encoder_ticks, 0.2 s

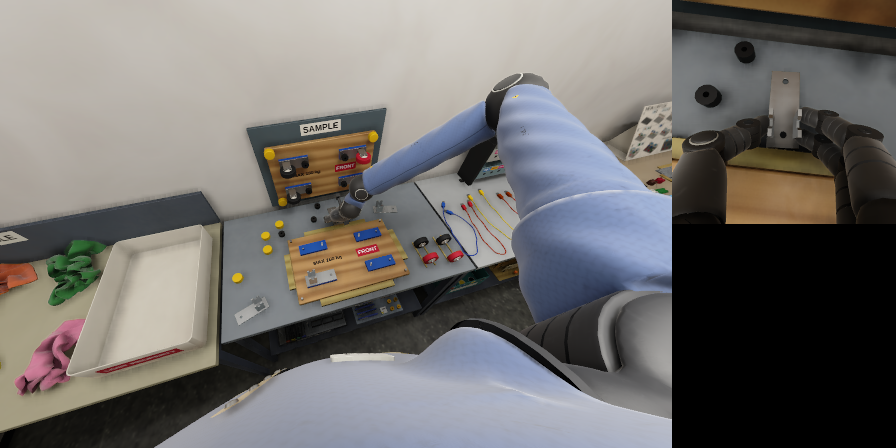R joints 89 34 -132 107 -29 -41 -128, 790 -174 37, 55 6 -83, 12 -99 1, 30, tips 0 -26 177, 15 26 178, -15 26 178. Torso joints 857. Camera 131 -23 865, 60 -13 -79, -22 -98 0
3063,2438,541,3266,1722,1580,594,30,0,-26,177,15,26,178,-15,26,178,857

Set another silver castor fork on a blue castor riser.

3057,2444,553,3267,1716,1577,587,14,0,-3,167,15,7,172,-15,8,172,856
